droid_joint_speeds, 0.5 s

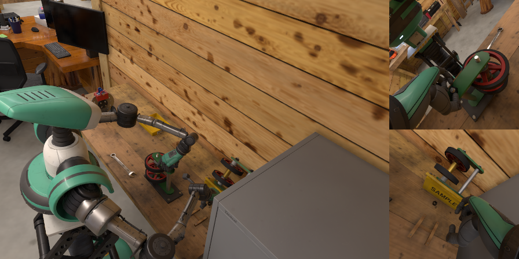R joints 59 57 -70 100 50 -54 39, 540 -220 123, -2 1 -100, 98 18 -2, 17, tips 17 25 107, 17 69 108, 6 44 74, -10 40 66, -21 39 60. L joints 85 5 -93 55 109 -111 -138, 445 21 175, 1 1 -100, 98 -20 1, 13, tips 17 -29 108, 17 -70 107, 6 -44 68, -10 -41 62, -22 -40 55. Torso joints 316. Base. Camera 6 -877 1218, 42 67 -62, 87 -49 7

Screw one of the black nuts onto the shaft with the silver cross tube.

[-0.01, 0.02, 0.00, 0.03, -0.01, 0.00, 0.02, 0.82, 0.000, 0.000, 0.000, 0.000, 0.000, 0.000, 0.000, 0.000, 0.000, 0.000, 0.000, 0.000, 0.000, 0.000, 0.000, -0.15, 0.67, 0.25, 0.69, 0.24, 0.91, 1.69, 0.97, 0.001, -0.034, -0.010, 0.005, 0.022, -0.010, 0.000, 0.000, 0.001, 0.000, 0.000, -0.001, 0.001, 0.002, 0.000, 0.002, 0.001, 0.000, 0.000]
